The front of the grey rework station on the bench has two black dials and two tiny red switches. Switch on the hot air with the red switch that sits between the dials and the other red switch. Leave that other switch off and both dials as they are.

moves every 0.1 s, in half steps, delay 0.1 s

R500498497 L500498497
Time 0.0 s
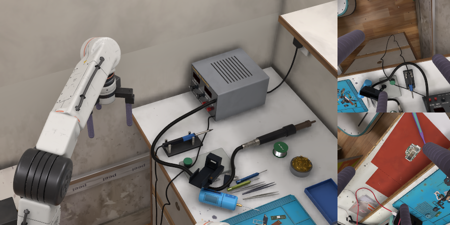C544 R524814409500600500459500591116e535759312 L458791534500600500459500591116e435734439

L504498504501500499500e513504504
L513502515504502496500e529508508
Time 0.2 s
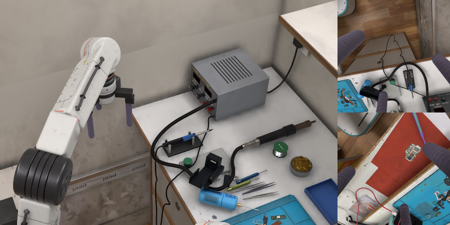C544 R524814409500600500459500591116e535759312 L458791534500600500459500591116e435734439

L528508534508504491500e547514517
L546512557511504488500e563522529
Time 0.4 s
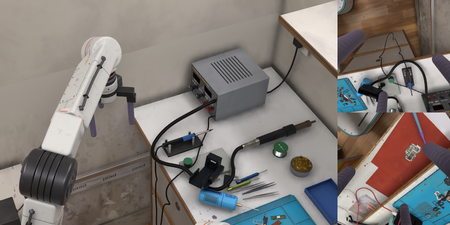C544 R524814409500600500459500591116e535759312 L462792538503600503460499592116e440736441

L558516573515504484500e557526542
R499500499 L563522581518506481500e531524549
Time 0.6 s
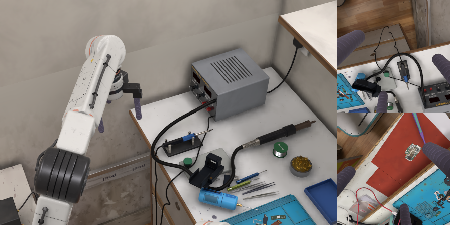C544 R524814409500600500459500591116e535759312 L469794547509599508462496592116e447739445

L566522584519506480500e514522552
L568522586518506478500e510524556
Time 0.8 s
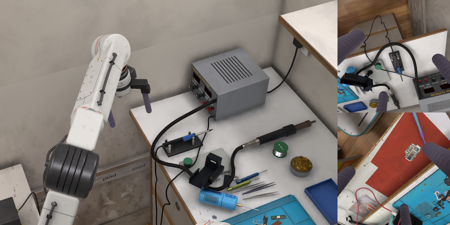C544 R524815409500600500459500591116e535759312 L474796554515598512463494593116e448740448

L569524587519506477500e510526556
L569526587521506478500e509528555
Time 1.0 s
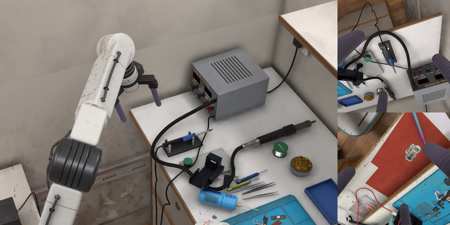C544 R524814409500600500459500591116e535759312 L482799564523596517465491593116e449743454

L569526584521506478500e509532555
L569528581521508478500e509536555
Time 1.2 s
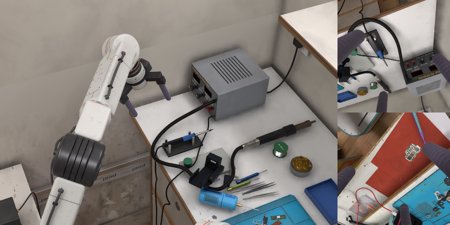C544 R524814409500600500459500591116e535759312 L490802573531592523466488593116e450746461

L566530581521508478500e507540556
L566534581519506477500e503542558
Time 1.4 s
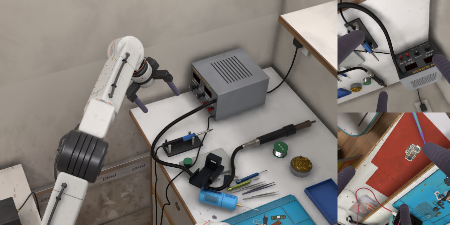C544 R524814409500600500459500591116e535759312 L500807585540587530469483593116e451752470

L568538577520506475500e498544561
L565544574522506477500
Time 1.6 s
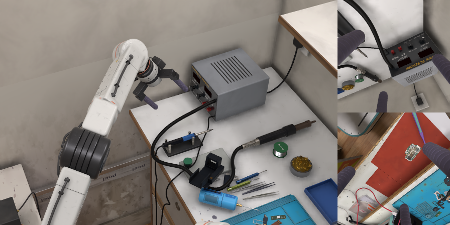C544 R524814409500600500459500591116e535759312 L505810592546582533469480593116e451754474

L562548566521506478500
L557548556516506480500
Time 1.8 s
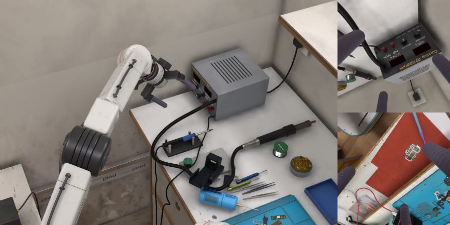C544 R524814409500600500459500591116e535759312 L513816600554576537470476592116e451760480

L541540538514504483500
L525528520511502488500
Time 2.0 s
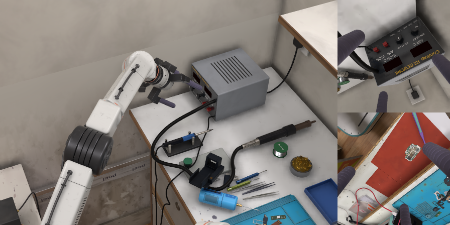C544 R524814409500600500459500591116e535759312 L519822606559570540470473592116e451766486

L511512505507500493500
L504502498
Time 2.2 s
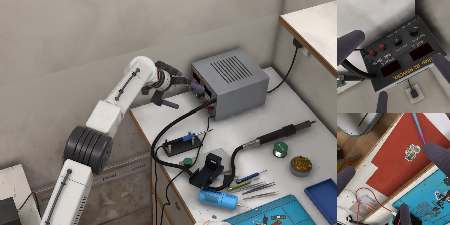C544 R524814409500600500459500591116e535759312 L521825608562567541470471591116e451768488

hold
hold
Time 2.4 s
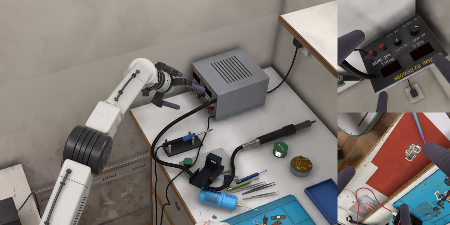C544 R524814409500600500459500591116e535759312 L521825608563566542469471591116e450768488

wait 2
L498494496
L497494494
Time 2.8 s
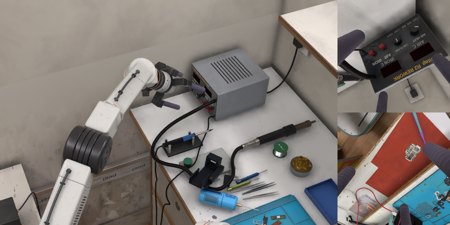C544 R524814409500600500459500591116e535759312 L521825608563566542469471591116e450768488

L498494496
hold
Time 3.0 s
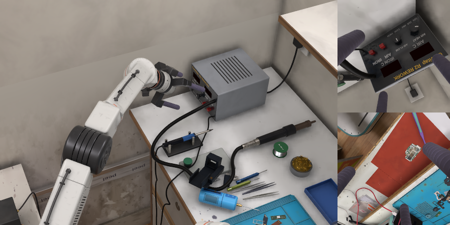C544 R524814409500600500459500591116e535759312 L521825607563566542469471591116e450768488

hold
hold
L501496496503502497500
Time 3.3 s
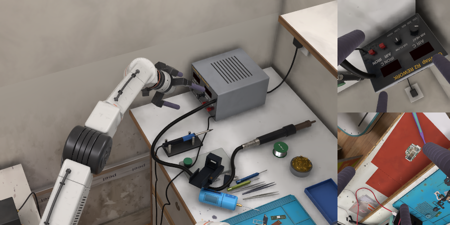C544 R524814409500600500459500591116e535759312 L521825608563566542469471591116e450768488

L503498497507502493500
L507500498512504487500
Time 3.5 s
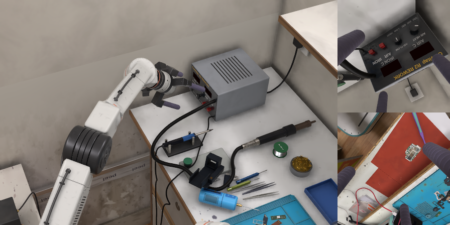C544 R524814409500600500459500591116e535759312 L521825607563565542470471591116e450767488

L511500497516508482500
L513504498519508477500
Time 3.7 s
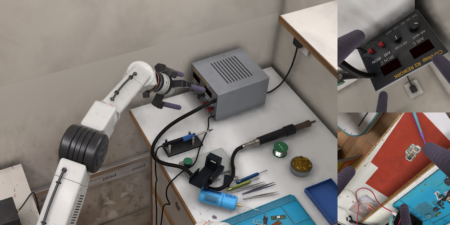C544 R524814409500600500459500591116e535759312 L523825607568558544470467590116e444766489

L514506500520508475500
L516508498520508475500
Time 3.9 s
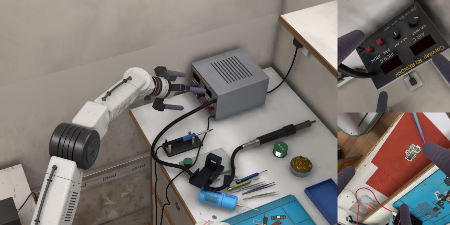C544 R524814409500600500459500591116e535759312 L524826608573551546469465588116e440766491

L517506497520508475500
L517508497521508478500
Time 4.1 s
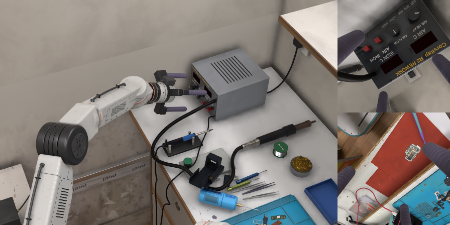C544 R524814409500600500459500591116e535759312 L526827608579540547468461586116e431770496

L518508498521508478500
L521506501520508475500
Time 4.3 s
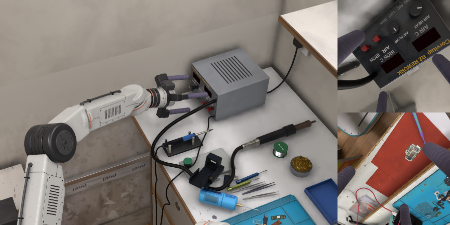C544 R524814409500600500459500591116e535759312 L528828608583529547467457584116e423776501

L521504504520508475500
L520502505519508480500
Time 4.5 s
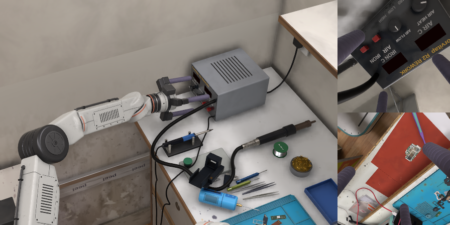C544 R524814409500600500459500591116e535759312 L531830608587515546465454582116e415790508

L516498504514506485500
L513496504508502491500
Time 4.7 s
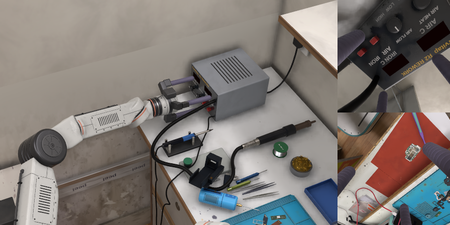C544 R524814409500600500459500591116e535759312 L533830609589508545464452580116e415794509

L513496504
L511498502
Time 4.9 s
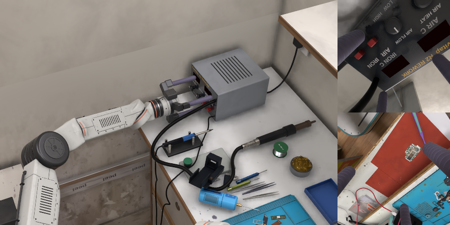C544 R524814409500600500459500591116e535759312 L535830610590503544463450579116e418797510

L508496500
L503494500
